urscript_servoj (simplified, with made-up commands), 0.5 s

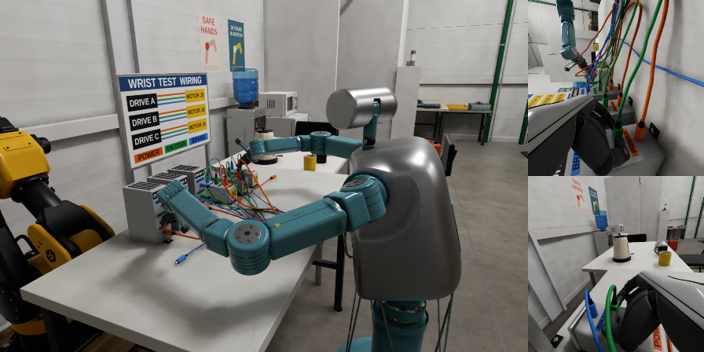R joints 108 34 -94 74 34 -87 151, 769 -334 94, 73 -3 -69, -3 -100 1, 4, tips 20 33 106, 19 59 107, 6 45 63. L joints 87 50 -59 79 101 -51 -89, 717 264 76, 71 -3 -70, 0 100 -4, 4, tips 19 -33 107, 19 -59 108, 6 -45 63. Torso joints 145. Base. Camera 29 1038 530, 39 -87 -30, -92 -40 -2
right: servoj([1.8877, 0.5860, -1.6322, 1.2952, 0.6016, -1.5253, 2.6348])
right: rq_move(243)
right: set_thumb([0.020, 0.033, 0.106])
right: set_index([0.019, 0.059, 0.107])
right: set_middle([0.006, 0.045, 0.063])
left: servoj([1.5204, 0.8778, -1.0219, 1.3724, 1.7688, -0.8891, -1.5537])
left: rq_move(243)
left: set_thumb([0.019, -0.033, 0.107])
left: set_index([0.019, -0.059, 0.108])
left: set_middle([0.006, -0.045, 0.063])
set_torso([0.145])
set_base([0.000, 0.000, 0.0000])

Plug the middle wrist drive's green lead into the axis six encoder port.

right: servoj([1.9065, 0.5872, -1.6148, 1.2953, 0.6142, -1.5432, 2.6059])
right: rq_move(255)
right: set_thumb([0.019, 0.044, 0.101])
right: set_index([0.021, 0.047, 0.100])
right: set_middle([0.006, 0.045, 0.062])
left: servoj([1.5214, 0.8755, -1.0215, 1.3661, 1.7696, -0.8900, -1.5558])
left: rq_move(255)
left: set_thumb([0.020, -0.049, 0.098])
left: set_index([0.022, -0.041, 0.096])
left: set_middle([0.007, -0.045, 0.063])
